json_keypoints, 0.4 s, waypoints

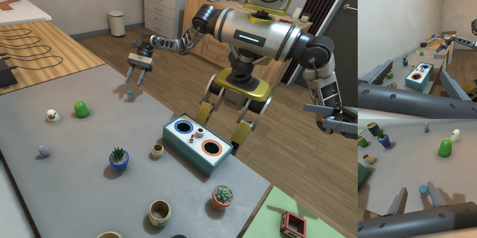R 347 -375 99, 75 20 -63, 26 -97 0, 47. L 316 293 277, 37 -93 -7, -89 -33 -33, 110. Base. Camera 854 175 572, -64 -36 -68, -57 81 10
{"right": {"points": [256.6, -399.5, 174.5, 338.0, -342.8, 99.0, 355.6, -407.9, 99.3]}, "left": {"points": [272.0, 404.2, 285.4, 258.4, 271.6, 255.9, 373.7, 314.2, 298.2]}, "base": [0.0, 0.0, 0.000]}

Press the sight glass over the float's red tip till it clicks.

{"right": {"points": [253.9, -406.0, 172.5, 337.7, -352.9, 97.0, 352.5, -418.8, 97.3]}, "left": {"points": [272.1, 404.2, 285.4, 258.5, 271.6, 255.8, 373.9, 314.2, 298.1]}, "base": [-0.1, 0.0, 0.000]}
